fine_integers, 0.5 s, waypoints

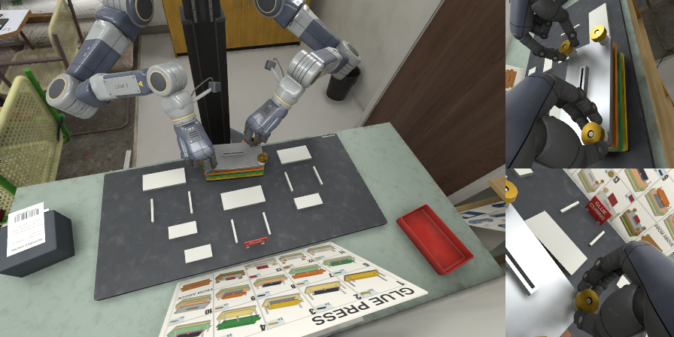R 492 -87 103, -1 0 -100, 96 29 -1, 18, tips 14 29 124, 23 62 126, 6 62 125, -10 43 56, -22 42 51. L 438 77 105, 0 0 -100, -33 94 0, 17, tips 17 -29 124, 24 -61 125, 6 -62 125, -10 -43 56, -22 -42 51. Base. Camera 870 -79 654, -51 18 -84, 25 97 5
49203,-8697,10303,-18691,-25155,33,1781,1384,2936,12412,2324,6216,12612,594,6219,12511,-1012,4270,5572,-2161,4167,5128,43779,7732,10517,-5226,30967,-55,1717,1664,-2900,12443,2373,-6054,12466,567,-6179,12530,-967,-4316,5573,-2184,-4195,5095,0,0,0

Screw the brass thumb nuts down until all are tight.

49255,-8564,10591,-21702,-22672,45,268,2482,5925,11214,2053,4421,11929,565,4921,11931,-1048,4225,5597,-2119,4163,5136,43992,7755,10574,-5185,30935,-44,169,678,-5856,11155,2197,-4909,12064,549,-4836,11922,-1017,-4277,5577,-2149,-4195,5092,-2,-1,-4
